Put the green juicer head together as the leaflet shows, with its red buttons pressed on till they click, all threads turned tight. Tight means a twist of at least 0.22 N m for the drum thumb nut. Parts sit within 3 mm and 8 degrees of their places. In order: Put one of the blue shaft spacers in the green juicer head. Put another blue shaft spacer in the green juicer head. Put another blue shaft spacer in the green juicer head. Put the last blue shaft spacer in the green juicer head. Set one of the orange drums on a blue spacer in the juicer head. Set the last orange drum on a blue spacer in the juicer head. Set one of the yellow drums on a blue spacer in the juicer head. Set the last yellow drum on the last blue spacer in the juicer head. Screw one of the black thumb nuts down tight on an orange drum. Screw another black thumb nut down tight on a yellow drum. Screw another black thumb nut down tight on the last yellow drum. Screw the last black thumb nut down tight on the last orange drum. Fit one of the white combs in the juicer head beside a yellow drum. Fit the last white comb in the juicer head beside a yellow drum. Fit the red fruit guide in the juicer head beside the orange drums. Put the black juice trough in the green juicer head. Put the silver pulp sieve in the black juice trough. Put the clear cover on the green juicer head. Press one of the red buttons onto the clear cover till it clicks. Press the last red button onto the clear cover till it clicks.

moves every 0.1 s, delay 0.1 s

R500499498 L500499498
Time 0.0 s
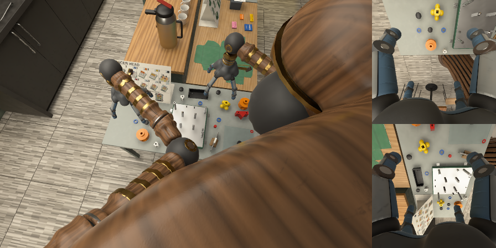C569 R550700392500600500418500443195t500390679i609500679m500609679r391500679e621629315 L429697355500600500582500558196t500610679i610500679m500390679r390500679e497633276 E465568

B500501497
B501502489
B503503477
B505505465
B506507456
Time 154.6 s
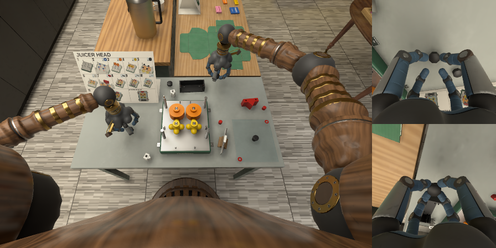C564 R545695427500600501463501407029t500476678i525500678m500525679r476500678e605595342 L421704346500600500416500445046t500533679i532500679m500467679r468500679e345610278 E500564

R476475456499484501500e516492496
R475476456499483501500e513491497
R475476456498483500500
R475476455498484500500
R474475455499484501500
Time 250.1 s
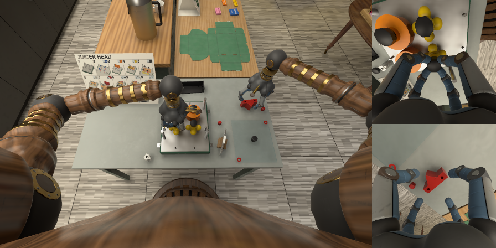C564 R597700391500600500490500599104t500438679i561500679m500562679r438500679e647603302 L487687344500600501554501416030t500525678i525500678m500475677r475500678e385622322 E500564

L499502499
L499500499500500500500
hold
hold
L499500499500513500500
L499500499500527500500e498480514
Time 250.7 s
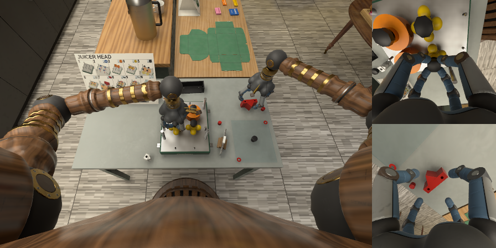C564 R597700391500600500490500599104t500438679i561500679m500562679r438500679e647603302 L487688344500600500548500412030t500525678i525500678m500475677r475501678e385621323 E500564

L499500499501539500500
L499500499500548500500e497467520
L499500500500552500500
L499500500500552499500e500467518
L499500500500551499500t500489494i484501492m501514493r517500491
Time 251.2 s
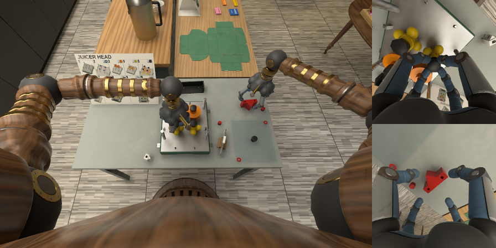C564 R597700391500600500490500599104t500438679i561500679m500562679r438500679e647603302 L487688344500600500461501408030t500525678i524500678m500475677r475501678e384603333 E500564

L499500500500551500500e504468517
L499500500500551500500
L499500500500550500500
L499500500500549499500e508471513
L499500500500549499500
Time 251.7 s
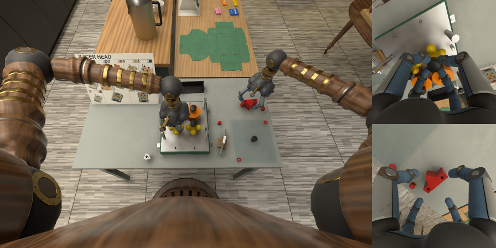C564 R597700391500600500490500599104t500438679i561500679m500562679r438500679e647603302 L487688344501600500402501480030t500525678i525500678m500475677r476500678e387586341 E500564

L499500500500549500500
L500500500500549500500
L500500500500548500500e512474511
L500500500500549500500
L500500500500549500500
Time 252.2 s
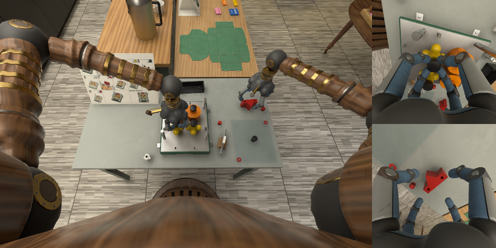C564 R597700391500600500490500599104t500438679i561500679m500562679r438500679e647603302 L487688344500600499426500568030t500524678i525500678m501475677r476500678e393572347 E500564

L500500500500549499500e513480507
L499500499500549499500
L500500499500549500500
L500500499500549500500e516480507
L500500499500549500500
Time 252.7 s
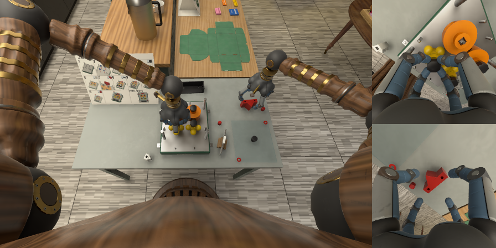C564 R597700391500600500490500599104t500438679i561500679m500562679r438500679e647603302 L487688344499600499512501599030t500524678i525500678m501475677r476500678e401560351 E500564

L499500499500549500500
L499500499500549499500e515481504
L499500499500550499500
L500500499500547500500
L499500499500539500500
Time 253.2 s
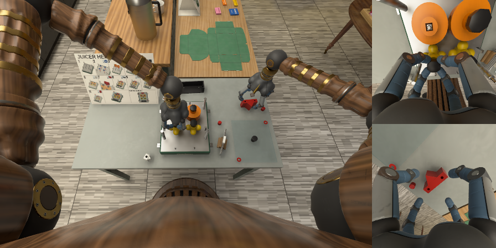C564 R597700391500600500490500599104t500438679i561500679m500562679r438500679e647603302 L487688344499600500587501549030t500524678i525500678m501475677r476500678e409550353 E500564

L499499499500527500500
L499499499500513500500
hold
hold
L499500500500498500500t500491495i486502493m500512494r514501493
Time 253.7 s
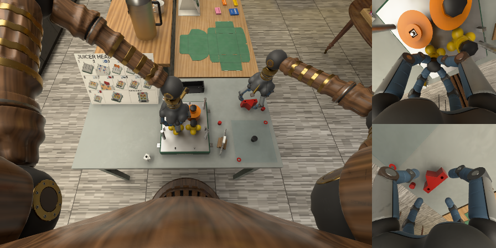C564 R597700391500600500490500599104t500438679i561500679m500562679r438500679e647603302 L487688344499600500597501526030t500524678i525500678m500475677r476500678e411548353 E500564

L499500500500496500500t500496498i494501498m500505498r506500498
L499499500500489500500t500501500i501500500m500499500r500501500e499503500
L499500500500479500500t500501500m500499500r499500500
L499500499500468500500t500502500i502500500m500499500r499500500
L499500499500458500500t500502500i502500500m500498500r499501500e489515498
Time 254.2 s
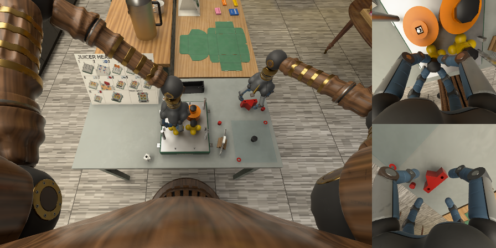C564 R597700391500600500490500599104t500438679i561500679m500562679r438500679e646603302 L487688344499600500584501555035t500526678i526501679m501472678r473499679e408551353 E500564

L499500499500453500500t500503500i503499500m499497500r498501500
L499500499500452500500m499497499r498501499
L499499499501452500500e486520496
L499500498501452500500t500501500i502500500m500500501r498500499
L500500498500452500500t500502500i502500500m500500501r498500500e487521495
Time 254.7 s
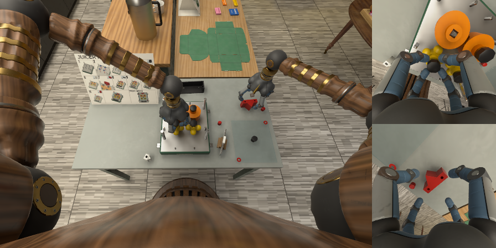C564 R597700391500600500490500599104t500438679i561500679m500562679r438500679e647603302 L487688344500600499507501600041t500529678i529500679m500469678r471500678e400562351 E500564

L499500499500451500500t500502501i502500500m500500501r498500501
L499499499500451500500e488519494
L499499499500452500500m500499500
L499500499500452500500
L499501498500452500500
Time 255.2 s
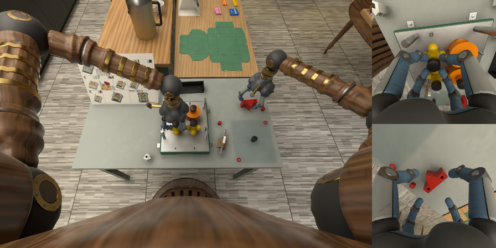C564 R597700391500600500490500599104t500438679i561500679m500562679r438500679e647603302 L487688344501600499423501564043t500531679i531500679m500469678r468500679e392573347 E500564

L499500498500452500500e491522492
L499499499500451500500
L499499499501450501500
L499500499501450500500
L499500499500450500500e493528488
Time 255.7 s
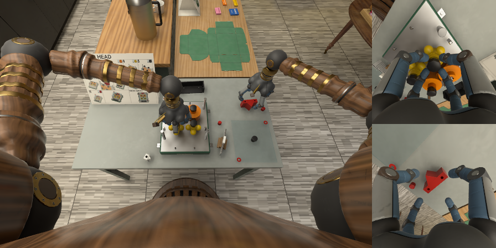C564 R597700391500600500490500599104t500438679i561500679m500562679r438500679e647603302 L487688344501600500403501475044t500531679i531500679m500468678r468500679e386588341 E500564

L499500499500449500500
L499500499500449500500e495529486
L499500499500449500500
L500499499501450500500
L499500498501450500500e500530484
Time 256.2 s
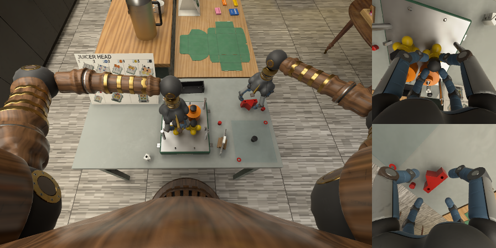C564 R597700391500600500490500599104t500438679i561500679m500562679r438500679e647603302 L487688344501600500467500406044t500531679i531500679m500468678r468500679e384605332 E500564

L499500499500449500500
L499500499500448500500e503533481
L499500499500447500500
L500499499501447500500e508534479
L499500498501451501500
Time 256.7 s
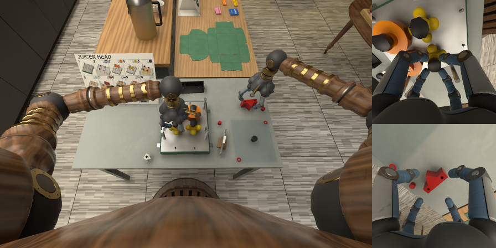C564 R597700391500600500490500599104t500438679i561500679m500562679r438500679e647603302 L487688345500600500563500422044t500531679i531500679m500468678r468500679e385624321 E500564

L499500498500459501500e510526483
L499500499500472500500
L499500500501488500500
hold
L499499498500500500500
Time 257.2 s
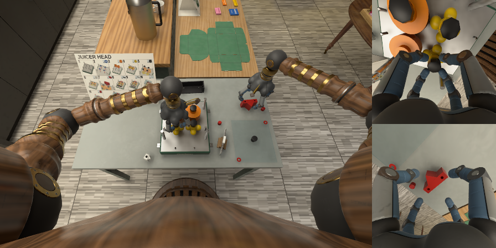C564 R597700391500600500490500599104t500438679i561500679m500562679r438500679e647603302 L487688344500600500590501456044t500531679i531500679m500468678r469500679e388632315 E500564

hold
hold
L500500499500502500500t500495500i495500500m500504500r505500500
L500500499500504500500
L499499499500506500500t500495500m500504500r505500500
L498499499500508500500t500495500i495500500m500504500r506500500
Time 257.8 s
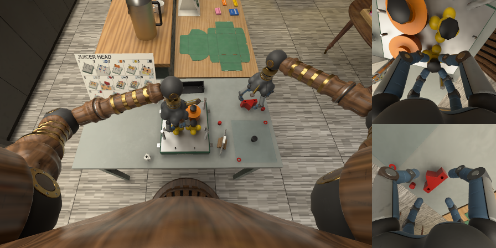C564 R597700391500600500490500599104t500438679i561500679m500562679r438500679e647603302 L487688344499600500588501453036t500527679i528500679m500471679r472500679e388631315 E500564

L499499500501513500500t500495500i495500500m500504500r501500500
L499500500501520500500t500500499i500501500m500505500e495484513
L499500499500532500500t500495497i494500497m500506497r509500496
L499500500499542500500t500490494i488501493m501512493r516500492e493470521
L499500500500548500500t500486493i482500490m501517490r521499489
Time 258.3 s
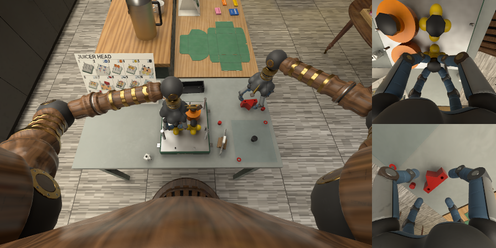C564 R597700391500600500490500599104t500438679i561500679m500562679r438500679e647603303 L487688344499600501560501420033t500526679i526500679m500474679r473501680e385621323 E500564

L499499499500552499500r520499490e495465521
L499499500500552499500i484500492m500515493
L499499500500551500500m499515492e500466520
L499498500500551500500
L500499500499551500500e503467518
